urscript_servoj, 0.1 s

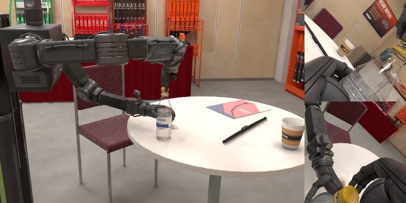R joints 98 32 -101 81 126 -58 -50, 554 -55 224, 0 0 -100, 3 100 0, 26, tips 13 19 104, 20 58 105, 5 56 105, -8 34 52, -18 34 47. L joints 24 19 -49 88 129 -1 -10, 551 -59 111, 15 -99 0, -99 -15 0, 56, tips 13 -5 104, 18 -73 105, 3 -73 105, -10 -74 102, -22 -74 92. Torso joints 674. Camera 364 -1242 552, 11 95 -31, 99 -11 1
servoj([1.7179, 0.5546, -1.7622, 1.4052, 2.1920, -1.0127, -0.8660]) # right
rq_move(173) # right
set_thumb([0.013, 0.019, 0.104]) # right
set_index([0.020, 0.058, 0.105]) # right
set_middle([0.005, 0.056, 0.105]) # right
set_ring([-0.008, 0.034, 0.052]) # right
set_little([-0.018, 0.034, 0.047]) # right
servoj([0.4135, 0.3391, -0.8486, 1.5293, 2.2598, -0.0115, -0.1684]) # left
rq_move(79) # left
set_thumb([0.013, -0.005, 0.104]) # left
set_index([0.018, -0.073, 0.105]) # left
set_middle([0.003, -0.073, 0.105]) # left
set_ring([-0.010, -0.074, 0.102]) # left
set_little([-0.022, -0.074, 0.092]) # left
set_torso([0.674])

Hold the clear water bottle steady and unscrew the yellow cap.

servoj([1.7350, 0.5556, -1.7527, 1.4067, 2.1967, -1.0306, -0.8536]) # right
rq_move(221) # right
set_thumb([0.014, 0.027, 0.103]) # right
set_index([0.019, 0.055, 0.104]) # right
set_middle([0.005, 0.051, 0.103]) # right
set_ring([-0.008, 0.034, 0.050]) # right
set_little([-0.018, 0.033, 0.045]) # right
servoj([0.4133, 0.3391, -0.8486, 1.5290, 2.2612, -0.0117, -0.1670]) # left
rq_move(126) # left
set_thumb([0.013, -0.037, 0.098]) # left
set_index([0.017, -0.056, 0.104]) # left
set_middle([0.004, -0.065, 0.103]) # left
set_ring([-0.010, -0.069, 0.102]) # left
set_little([-0.022, -0.073, 0.092]) # left
